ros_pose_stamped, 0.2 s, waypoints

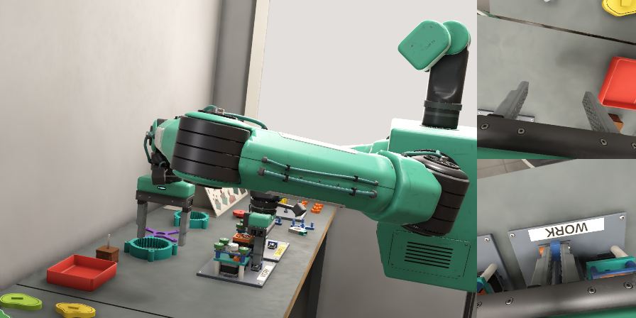R 420 -99 31, 0 0 -100, -1 100 0, 13. L 578 162 129, 0 0 -100, 100 0 0, 80. Base. Camera 155 1282 493, 24 -96 -15, -96 -25 10
right_pose: {position: {x: 0.4196, y: -0.0992, z: 0.0310}, orientation: {x: 0.006, y: -1.000, z: -0.001, w: 0.000}}
right_gripper: {position: 0.0128}
left_pose: {position: {x: 0.5777, y: 0.1616, z: 0.1285}, orientation: {x: 0.707, y: 0.707, z: 0.002, w: 0.001}}
left_gripper: {position: 0.0801}
base: {forward: 0.0000, left: 0.0000, turn_left: 0.000}

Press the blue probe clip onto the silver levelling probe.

right_pose: {position: {x: 0.4191, y: -0.0988, z: 0.0273}, orientation: {x: 0.006, y: -1.000, z: -0.001, w: 0.001}}
right_gripper: {position: 0.0079}
left_pose: {position: {x: 0.5776, y: 0.1616, z: 0.1286}, orientation: {x: 0.707, y: 0.707, z: 0.002, w: 0.002}}
